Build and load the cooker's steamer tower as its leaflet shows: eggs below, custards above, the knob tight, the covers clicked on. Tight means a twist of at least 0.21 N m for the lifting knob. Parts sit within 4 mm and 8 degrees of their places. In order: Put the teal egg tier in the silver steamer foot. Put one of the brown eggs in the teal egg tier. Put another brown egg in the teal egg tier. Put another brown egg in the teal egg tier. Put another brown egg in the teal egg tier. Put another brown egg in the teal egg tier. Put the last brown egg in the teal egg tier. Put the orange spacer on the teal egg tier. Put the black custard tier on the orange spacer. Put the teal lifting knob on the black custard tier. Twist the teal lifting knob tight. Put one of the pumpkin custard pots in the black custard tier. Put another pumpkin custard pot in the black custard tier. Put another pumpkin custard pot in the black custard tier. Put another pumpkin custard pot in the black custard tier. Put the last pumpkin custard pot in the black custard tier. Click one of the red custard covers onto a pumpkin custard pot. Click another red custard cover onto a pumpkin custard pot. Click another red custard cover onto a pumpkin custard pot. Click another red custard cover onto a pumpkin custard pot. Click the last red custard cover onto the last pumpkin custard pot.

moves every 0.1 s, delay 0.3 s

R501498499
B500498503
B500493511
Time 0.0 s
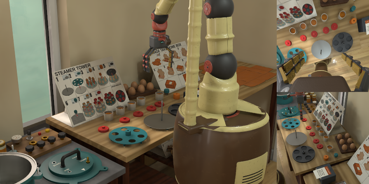C521 R526661755500600500585500552132e561523684

R502499500 B500486523
B501478534
B502472545
B502466554
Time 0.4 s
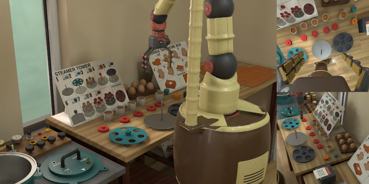C521 R524661754500600500584500554132e562523684

B502461562
B503457569
B503454574
B504451577
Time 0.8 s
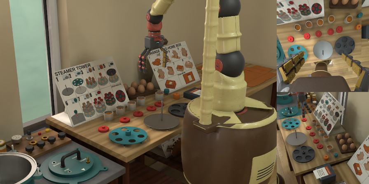C521 R519661752500600499575500566132e565523687

B504450579
B504451579
B503452576
B503454572
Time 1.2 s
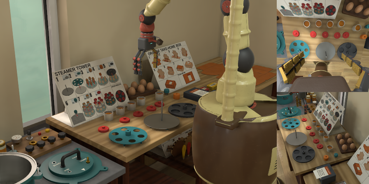C521 R510661746501600500559500581132e569523693

B503458567
B503463559
B502468551
B501474541
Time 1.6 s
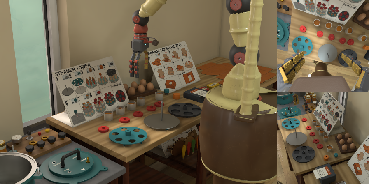C521 R502661739501600500539500592132e571523701

B500480531
B500488519
B500495508
hold
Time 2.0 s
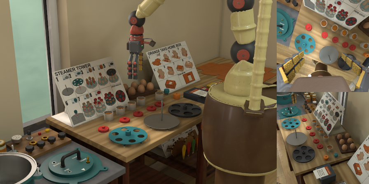C521 R498661734501600500526500597132e572523706

hold
hold
hold
hold
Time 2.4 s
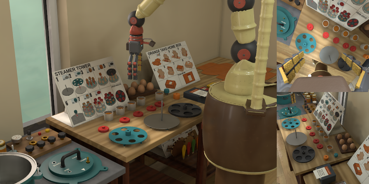C521 R497661732501600500523500597132e573523707

R500501495500501500460
R497504487500502500460
R494507475500502500460
R492508466500504501500
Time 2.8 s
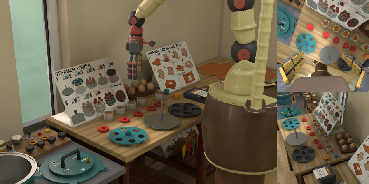C521 R497661733501600500524500597132e573523707

R490508458500505501500
R488508454499505501460
R488509453499505500460
R489510456499505500460
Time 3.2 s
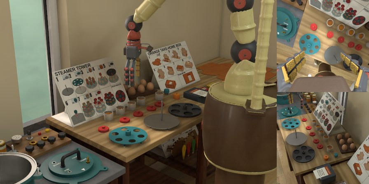C521 R494665718500600501530499596119e569524702

R491514465499505501460
R494516475499504501460
R498515487499502500460
R500512496499501501466
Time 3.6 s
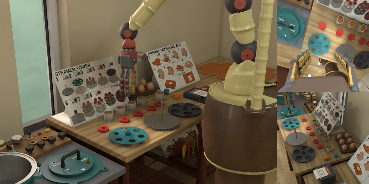C521 R489670701501600501536499593088e565526696

R501506501499501501500
hold
hold
hold
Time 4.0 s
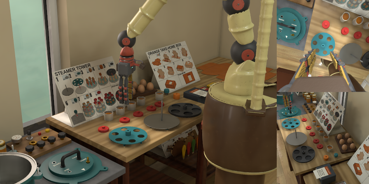C521 R488676695501600500539499592047e560530693

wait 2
R502498501
R502497501
R502497501
hold
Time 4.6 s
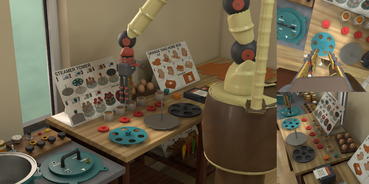C521 R488676695500600500539500592040e560530693

hold
R501499501
R501502501e496506501
R502508501e496512501
R502515501e496518501
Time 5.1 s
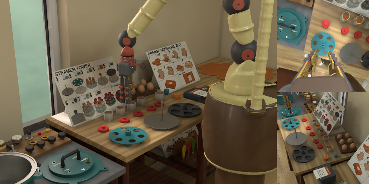C521 R488676695500600500539500592040e560530693

R501520501e494523501
R501523501e493525501
R501521500e495523501
R502519500e496522500
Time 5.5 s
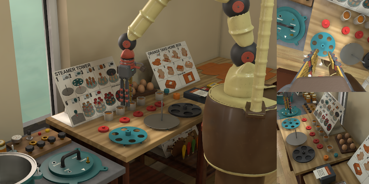C521 R488680696501600500539500592040e560534693

R502516501e497521500
R502517501e497521501
R501516501e497521501
R501517501e496522501
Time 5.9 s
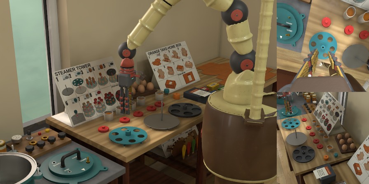C521 R488690695501600500539500592040e559543693

R501517501e496521500
R501517500e496521500
R501517500e496521500
R501516501e497521501
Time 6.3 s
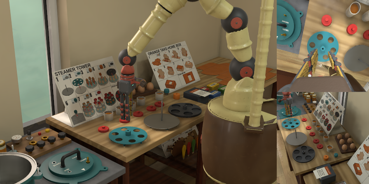C521 R488699696501600500539500592040e559553693

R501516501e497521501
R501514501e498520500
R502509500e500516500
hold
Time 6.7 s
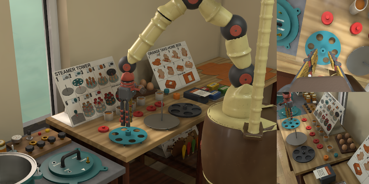C521 R488707696501600500539500592040e559561693

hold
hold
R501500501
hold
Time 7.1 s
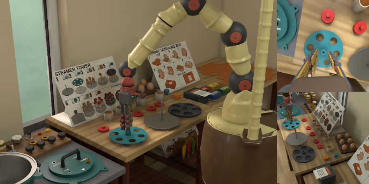C521 R488711695500600500539500592040e560564693

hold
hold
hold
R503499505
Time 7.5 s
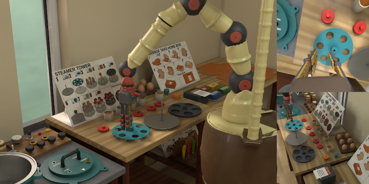C521 R488711696501600500539500592040e560565693

R504499511
R506498518
R507498523
R508499524
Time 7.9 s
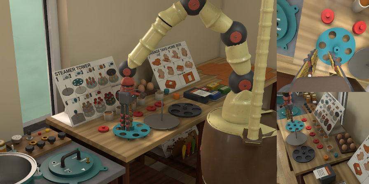C521 R489711697501600500539500592040e560565694

R508499522
R506499517500500500500
R504499511
R503499506
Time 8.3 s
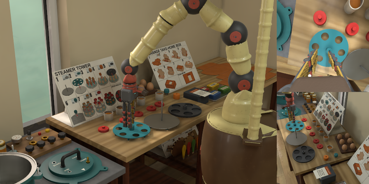C521 R491711705500600500540500592040e561564697

hold
hold
hold
R501503500
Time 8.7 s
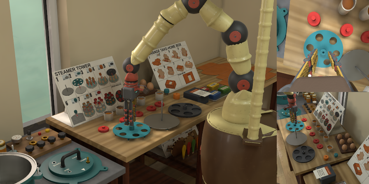C521 R492711710500600499539500592040e562564700

R501509500
R501513500
R501513501
R501511501
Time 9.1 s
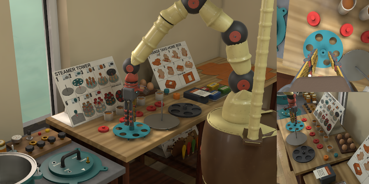C521 R492713710501600500540500592040e561565700

R501508501
R501503500
hold
hold
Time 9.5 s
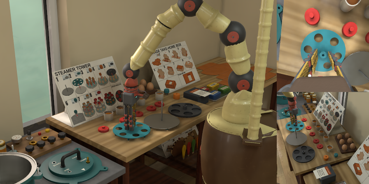C521 R492719710501600500540500592040e557568700

R501498501500500500475
hold
hold
hold
hold
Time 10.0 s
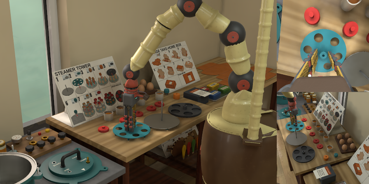C521 R492719710501600500540500592040e557568700

hold
hold
hold
hold
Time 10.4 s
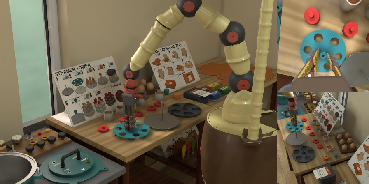C521 R492719710501600500540500592027e557568700

hold
R501491500
R502483501
R502470501
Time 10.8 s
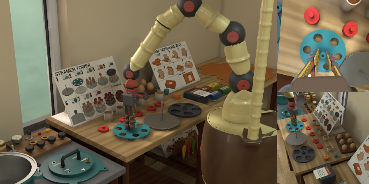C521 R492719710501600500540500592026e557568700

R504461502
R508453505500501500500
R513450509500502500500
R520452515
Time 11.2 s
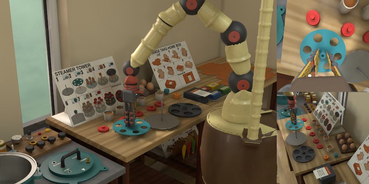C521 R492713710500600500539500592026e561564700

R527457520500501499500
R533464524500502499500
R537470526500502499500
R541477529500502499500
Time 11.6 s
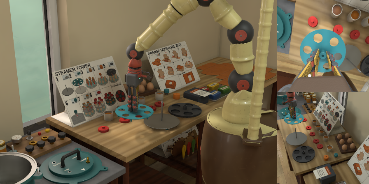C521 R497693714499600500541500591026e576555699

R543484530
R542491530501501499500
R540498529501501499500
R533508524
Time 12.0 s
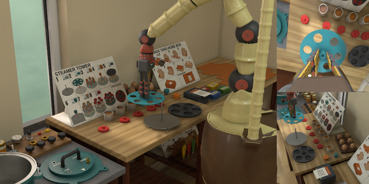C521 R512680725499600499543501590026e593549699

R524516517501501499500
R513517509
R505514503
R502507500
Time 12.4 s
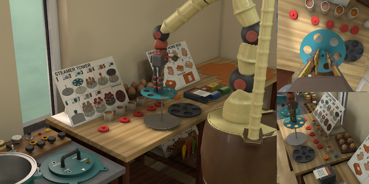C521 R529680737499600499545501589026e603547700

R502501500500500500500
hold
hold
hold
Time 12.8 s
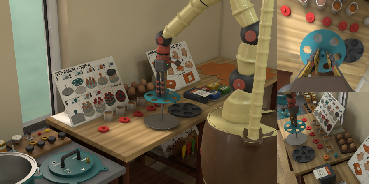C521 R531686739500600500545500589026e601548701

R500500500
R500502501
R500504501
R501504500
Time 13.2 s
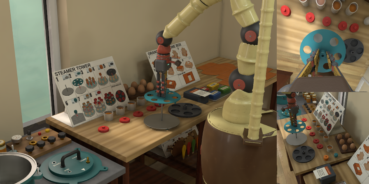C521 R531686739500600500545500589026e601548701

R501504498502500499500
R500503497504500498500
R500503498504500498500
R500503498
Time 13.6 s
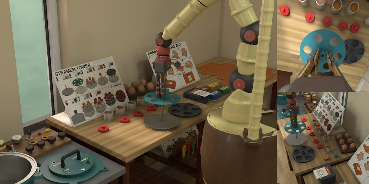C521 R531688739500600500545500589026e599548702

R501504499
R501504499
R501504499498500501500
R502503501496500502500
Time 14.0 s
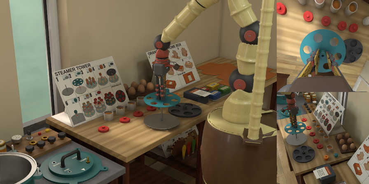C521 R530690739503600505545494589026e597549702

R502502501495500503500
R502500501
hold
R501498500
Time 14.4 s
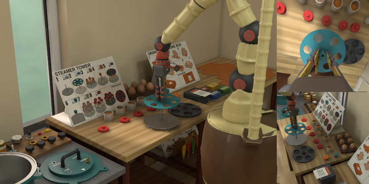C521 R531692739502600502545498589026e596550703

hold
R501500500
R501505500
R501511500
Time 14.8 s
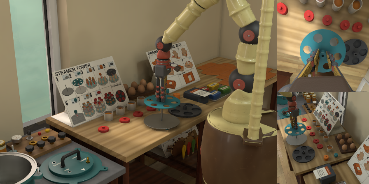C521 R531692739500600500545500589026e596550704

R501517500
R501522500
R501525500
R501525500
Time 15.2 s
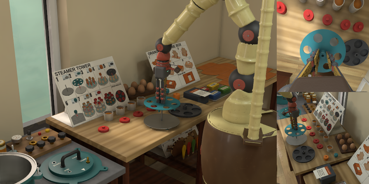C521 R531696739500600499545500589026e593551706

R501523500
R501521500
R501517500
R501512500
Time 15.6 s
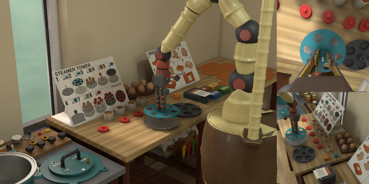C521 R531707739501600499545500589026e587555709

R501506500
R501503500500500500510
hold
hold
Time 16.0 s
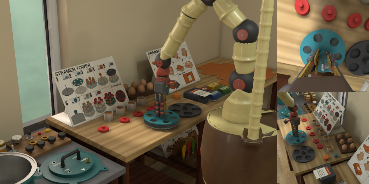C521 R531715739500600499545500589026e581558712

hold
hold
hold
hold
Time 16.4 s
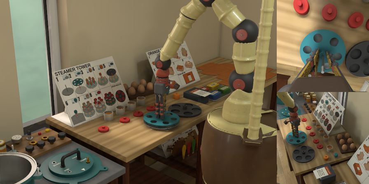C521 R531716739501600500545500589031e581559712

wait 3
R501499499
hold
hold
R501497499
R500491499
R497484500500500500519
R488475505
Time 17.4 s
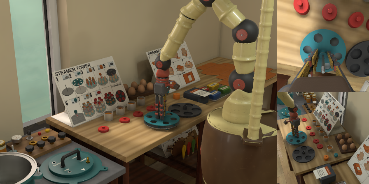C521 R531716739501600499545500589036e581559712

R480469511500498500500
R472468521500497500500
R469471530500497500500
R469474537500497500500
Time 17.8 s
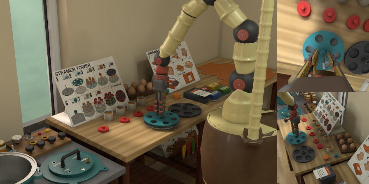C521 R528710740500600500545500589036e583557710

R471477540500497500500
R473480543500497501500
R475482545500497501500
R477484546501497500500
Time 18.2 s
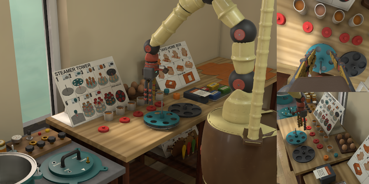C521 R515698751501600499541500591055e581556714

R477485547501496500500
R479487548501496500500
R481488549501497501500
R483491549501497501500
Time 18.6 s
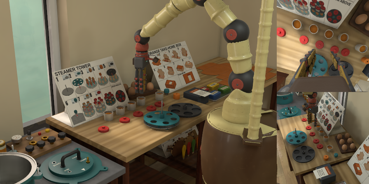C521 R503690770501600499537501593055e574560723

R485492550501497501500
R487494551501497500500
R489497552501497500500
R493503551501497501500
